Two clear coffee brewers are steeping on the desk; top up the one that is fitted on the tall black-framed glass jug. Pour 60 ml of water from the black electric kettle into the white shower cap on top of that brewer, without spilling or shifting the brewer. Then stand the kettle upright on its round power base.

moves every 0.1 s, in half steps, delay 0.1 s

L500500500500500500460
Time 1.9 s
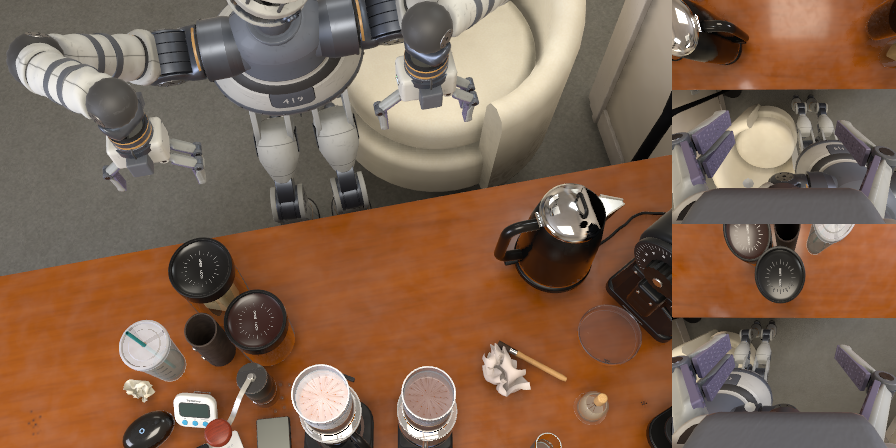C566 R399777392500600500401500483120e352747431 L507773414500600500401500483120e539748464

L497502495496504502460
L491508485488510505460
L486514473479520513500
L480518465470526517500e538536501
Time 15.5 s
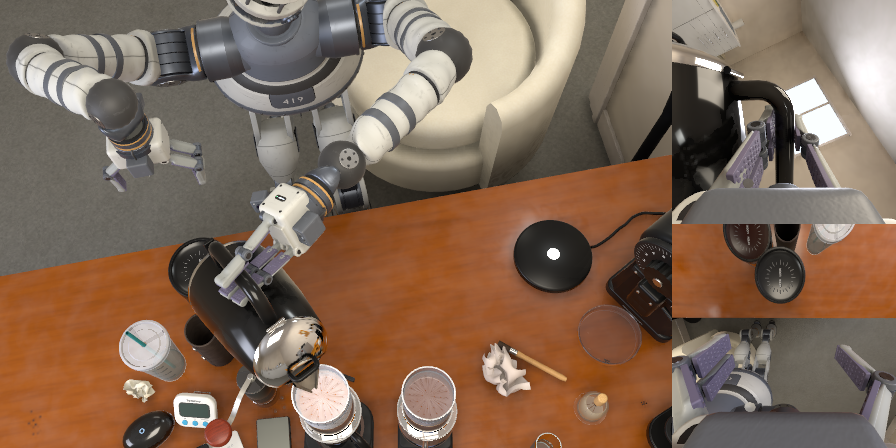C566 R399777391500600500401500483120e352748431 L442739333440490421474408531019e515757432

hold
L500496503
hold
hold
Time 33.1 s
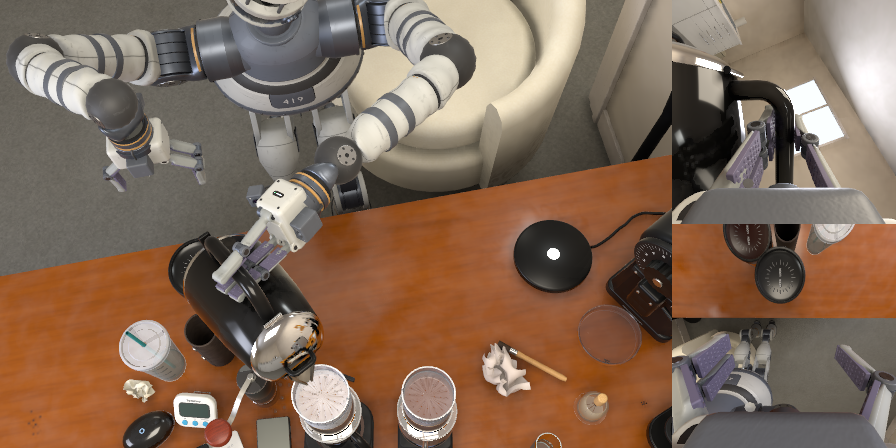C566 R399778391500600500401500483120e352748431 L441739334440490420478407528019e516760431

hold
hold
hold
L492502509495500496500
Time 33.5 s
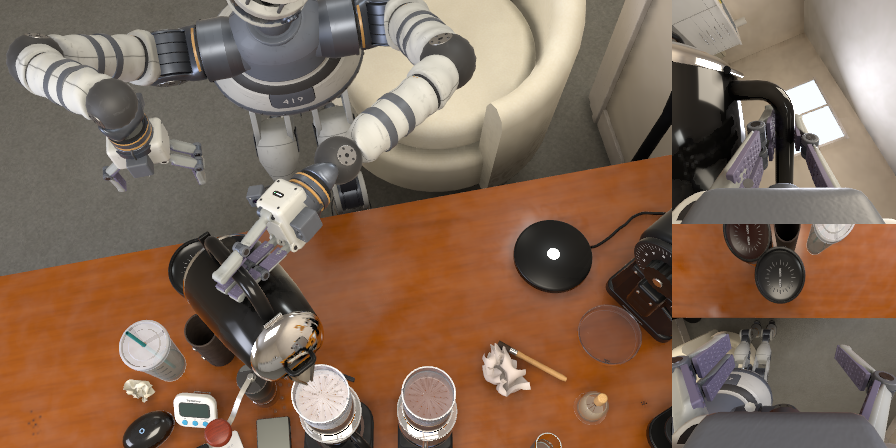C566 R399777391500600500401500483120e352748431 L441739334440490420478407528019e516760431

L486506517491500492500
L480512528486500489500
L476514535480502486500
L467522543476502482500
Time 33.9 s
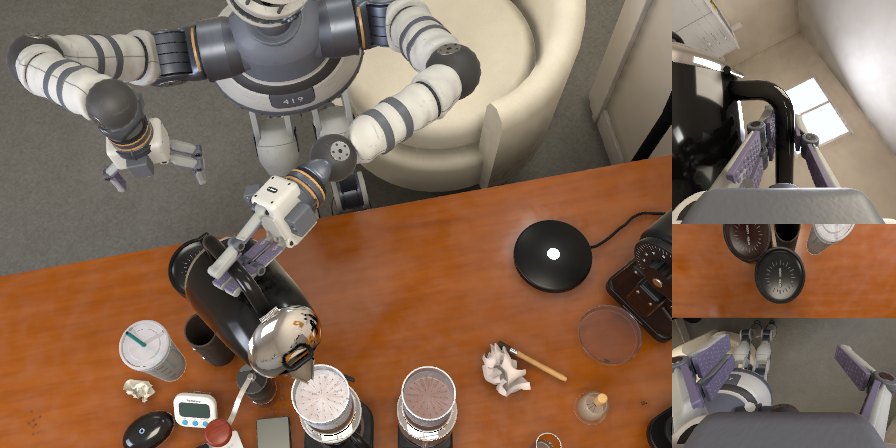C566 R399778391500600500401500483120e352748431 L438741337440489420471411535019e519764429

L463526548472502480500
L460530552469502477500
L466530555468502476500
L491528558469502477500e530540499
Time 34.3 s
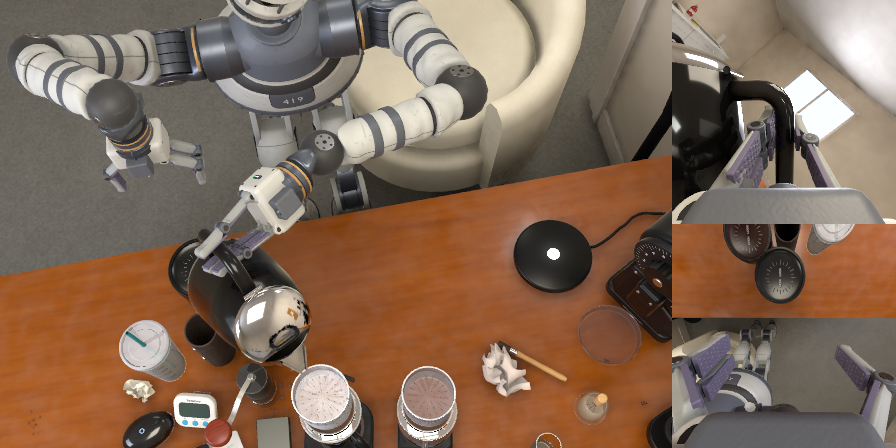C566 R399777391500600500401500483120e352748431 L431747346439482423459424550019e522773426

L523524563472500477500e553532515
L560520562475494480500
L583518560477490481500
L598520554478484482500
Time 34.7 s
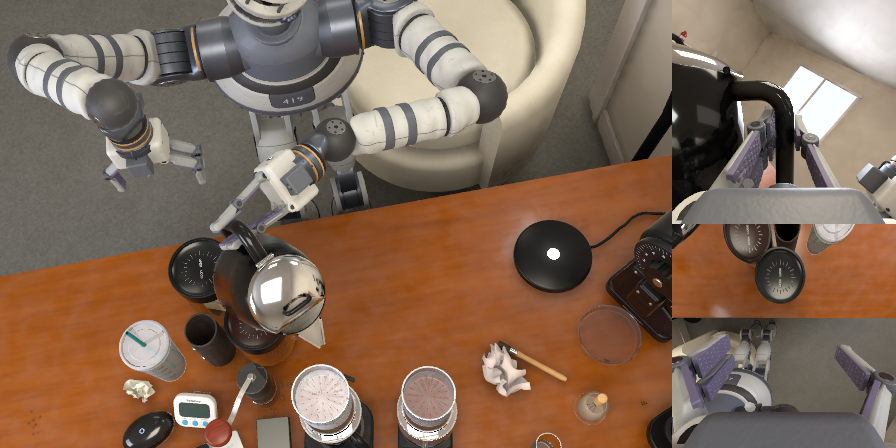C566 R399778391500600500401500483120e352747431 L440753360439478424447441561020e535781430

L597522549480480481500
L595528542482472480500
L590528535482470480500
L586530527485468480500e547520549
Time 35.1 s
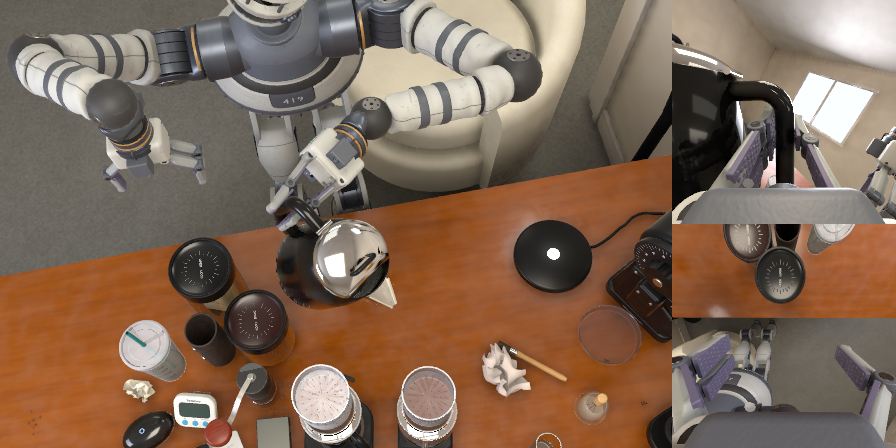C566 R399777391500600500401500483120e352748431 L456758368448476418433452557020e546783440

L583530522485466480500e543520546
L584534517488464480500e535520542
L587534517489464478500e534516546
L594540515491464477500e536522553
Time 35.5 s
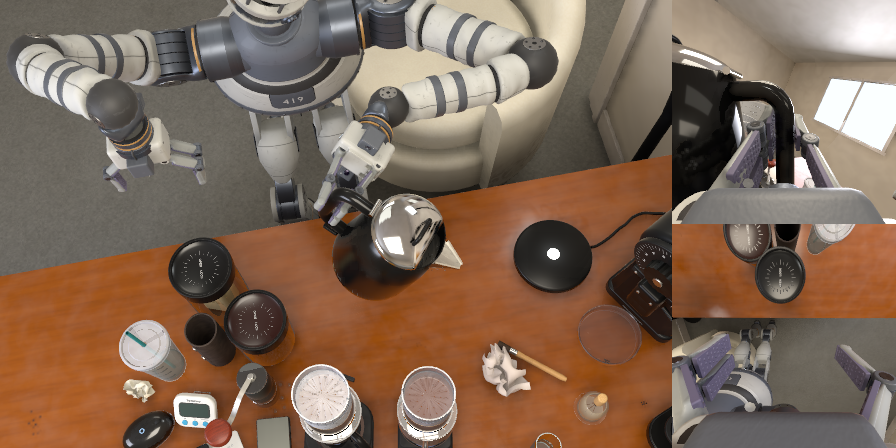C566 R399777391500600500401500483120e352748431 L475766373468474409415465540020e556788451

L598544513491466477500e534522559
L601548513493466476500e533526564
L604550513495466475500
L605556511496466476500
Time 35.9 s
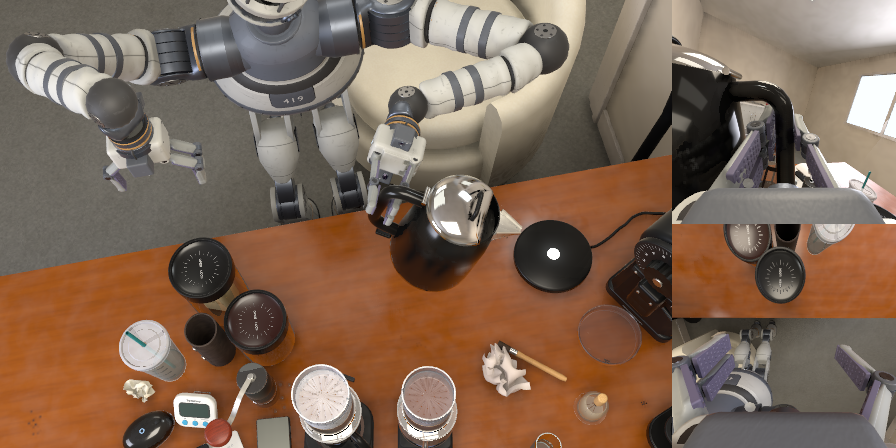C566 R399778391500600500401500483120e352747431 L495775376486473405405477521020e563794463

L602554509496468476500
L600558507498470477500
L599560506501472477500
L597564508502474478500
